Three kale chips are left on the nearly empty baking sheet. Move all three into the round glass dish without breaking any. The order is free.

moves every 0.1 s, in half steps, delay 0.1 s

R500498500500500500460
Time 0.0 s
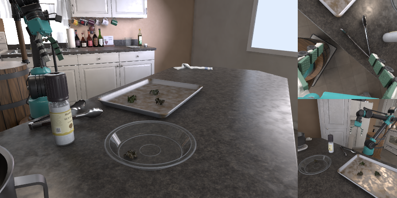C519 R406533464535593490501490401116

R502498502500494502460
R507496503499486504460
R513496504497478507500
R517496505498470509500
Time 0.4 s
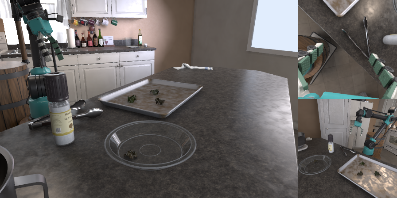C519 R407533464534594492508489401115

R520496507498464511460
R521494506498462511460
R520496507498462511473
R520496507498464511500
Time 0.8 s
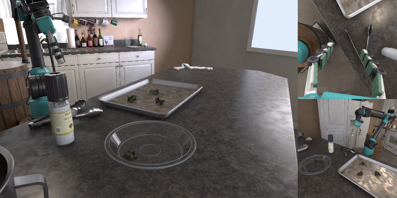C519 R412532465527596498534489407076

R520498507498464511500
R520498507498464511500
R518498507498464511500
R518498507498462511500
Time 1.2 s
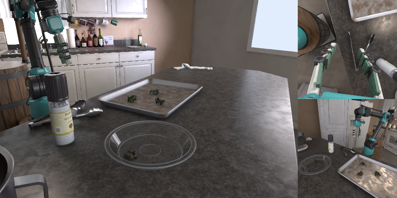C519 R416532466519598503559491420060

R518498507500462510500
R518498507500464510500
R518498507498464509500
R516500509498464509500
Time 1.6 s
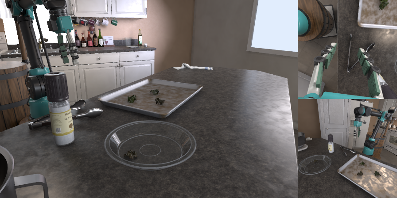C519 R420532467510599506580496440060

R516500507498464509500
R516500507499462508500
R516500507500462510500
R516500507498464511500
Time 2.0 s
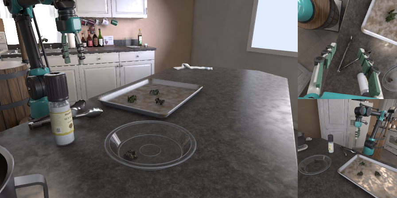C519 R424533469501600506593501464060

R516502507498464509500
R516502507499462508500
R515500505500462510500
R515500505498464511500
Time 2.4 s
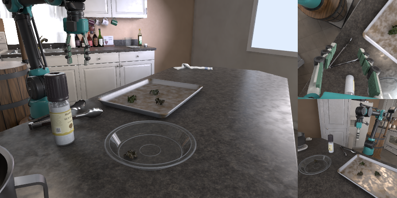C519 R427533470492600504599508492060

R514502508498464509500
R514504508499464508500
R514502508500464510500
R513502506500462510500
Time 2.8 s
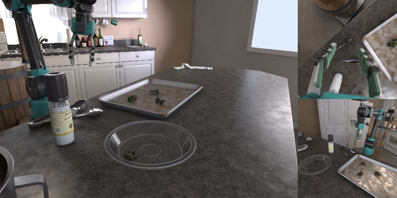C519 R430534471484599500597515518060

R513502506500462510500
R513504506498464511500
R513504506498464511500
R515504505500464510500
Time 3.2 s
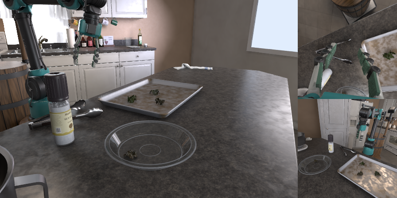C519 R433535472477597493587523544060

R515504505500464510500
R513504506500464510500
R513504506500462510500
R515504503498464511500
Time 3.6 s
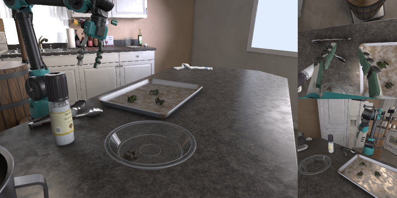C519 R437537473472595486569530566060

R515506503498464511500
R517506503500464510500
R517506503500464512500
R517506505500464512500
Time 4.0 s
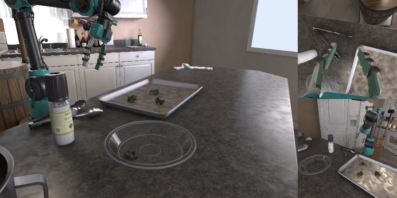C519 R441538474470593477546535582060

R517508505498464513500
R517508505498464513500
R517508505500464512500
R519508505500464512500
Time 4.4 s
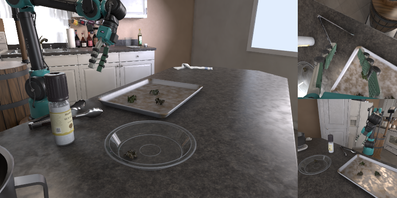C519 R444541475468589468518539590060

R521508504499466514500
R521510504499466514500
R521510504501466514500
R521510504501466514500
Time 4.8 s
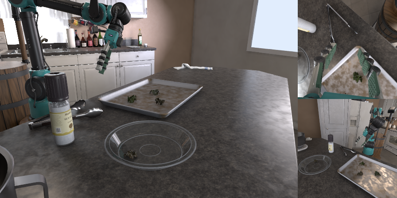C519 R449543475468586459490540591060

R523512506499466514500
R526512507499466514500
R526514507499466514500
R526514507499466514500
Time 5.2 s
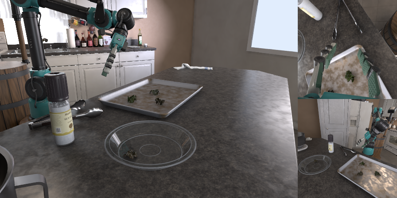C519 R455546476470582451463537585060

R526514509499466514500
R526514509499468516500
R526514509499470516500
R528516511499470516500
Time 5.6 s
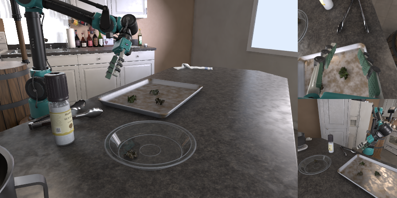C519 R461550478474578443439532572060

R527516511499470516500
R528516511499470516500
R527518513499470514500
R529518515499472514500
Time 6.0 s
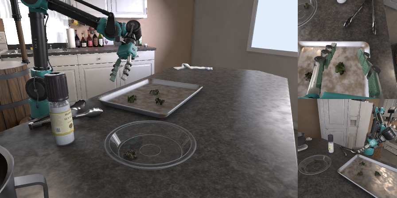C519 R467554480477574437421524556060

R527518515499474516500
R527518513499474516500
R527518515499474514500
R525518516499476514500
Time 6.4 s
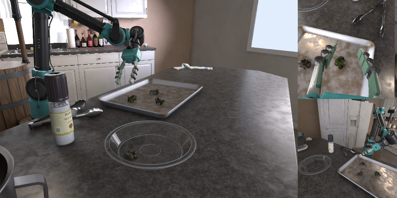C519 R473558483482571432409514538060

R525518516499476514500
R523518516499476514500
R521514514498480513500
R516510511499486508500
